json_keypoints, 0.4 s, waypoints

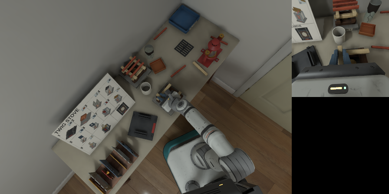R 465 93 104, 65 30 -70, 42 -91 0, 15. Camera 142 218 1340, 28 -4 -96, -42 -90 -9
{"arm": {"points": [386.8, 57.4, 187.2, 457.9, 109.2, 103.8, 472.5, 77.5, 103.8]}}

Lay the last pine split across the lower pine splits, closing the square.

{"arm": {"points": [386.6, 57.5, 187.2, 454.8, 116.3, 103.9, 475.6, 70.9, 104.0]}}
